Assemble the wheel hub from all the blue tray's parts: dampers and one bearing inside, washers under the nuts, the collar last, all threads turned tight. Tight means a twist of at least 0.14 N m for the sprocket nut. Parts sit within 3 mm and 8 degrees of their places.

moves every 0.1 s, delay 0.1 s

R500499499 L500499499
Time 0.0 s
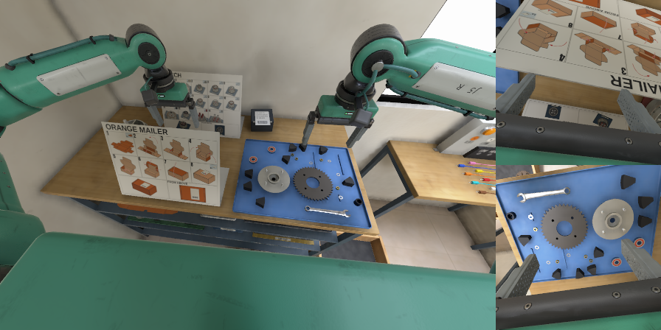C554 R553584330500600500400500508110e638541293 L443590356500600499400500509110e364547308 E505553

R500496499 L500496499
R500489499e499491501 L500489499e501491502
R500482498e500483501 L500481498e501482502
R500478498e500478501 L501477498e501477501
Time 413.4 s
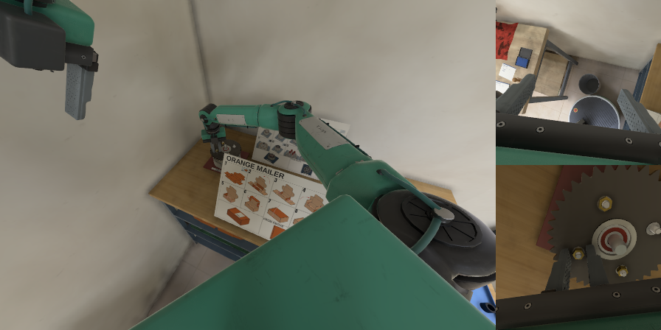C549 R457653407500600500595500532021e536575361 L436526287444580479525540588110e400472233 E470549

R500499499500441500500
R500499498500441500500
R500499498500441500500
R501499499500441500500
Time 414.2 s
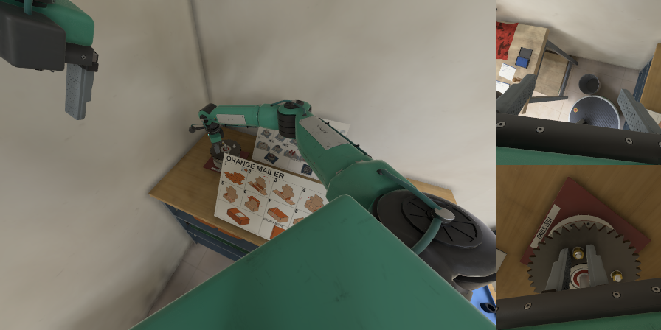C549 R457653407500600500442500582021e536575361 L436526287444580479525540588110e400472233 E470549

R501499499499441500500
R500499499500441500500
R500499498500441500500
R500498498500441499500e495497499
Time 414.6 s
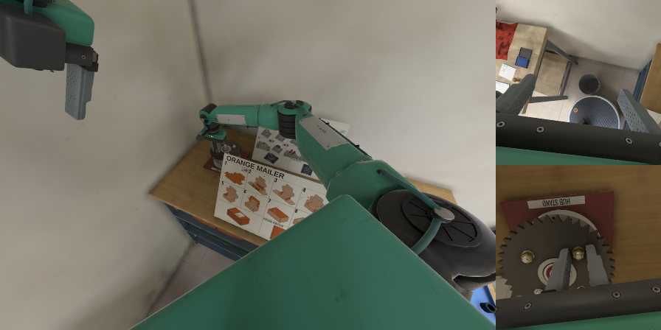C549 R457653407500600500402500519021e536575361 L436526287444580479525540588110e400472233 E470549

R500498499500446499500
R500499499500467500500
hold
hold
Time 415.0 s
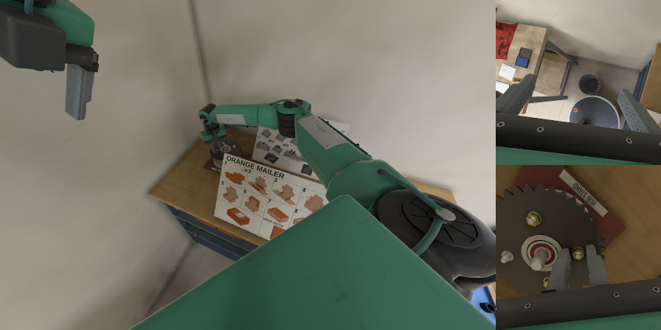C549 R457653407500600500414500449021e536574362 L436527287444580479525540588110e400472233 E470549

R500498498500500500486
hold
hold
hold
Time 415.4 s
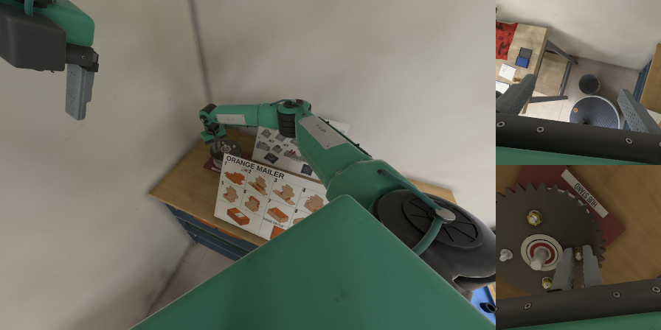C549 R457653407500600500414500449012e536574361 L436527287444580479525541588110e400472233 E470549

hold
R500498499500514500500
R500498499500536500500
R500498499501551500500
R500498498501555500500
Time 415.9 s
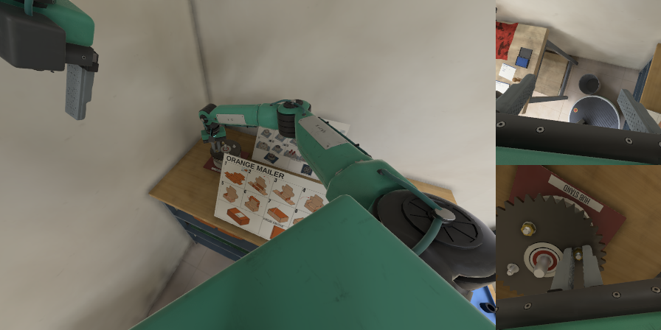C549 R457653407500600500402500481012e536574361 L436527287444580479525540588110e400472233 E470549

R500498498501556500500
R500498498501555500500
R500498498501555501500
R500498498501555501500
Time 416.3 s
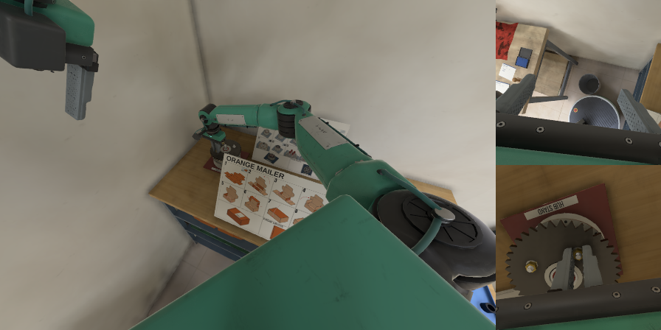C549 R457653407500600500419500559012e536574361 L436527287444580479525541588110e400472233 E470549

R500498499500555501500
R500498499500556500500
R500498498501555500500e496498499
R500498498501555500500
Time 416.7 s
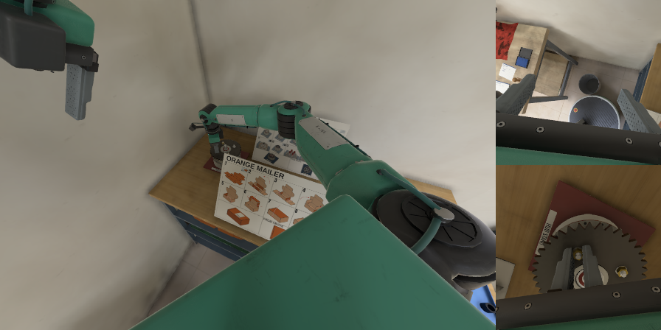C549 R457653407500600500488500599012e536575361 L436527287444580479525540588110e400472233 E470549

R501498498501555500500
R501498499501555500500
R501498499501554500500
R500498499501555500500
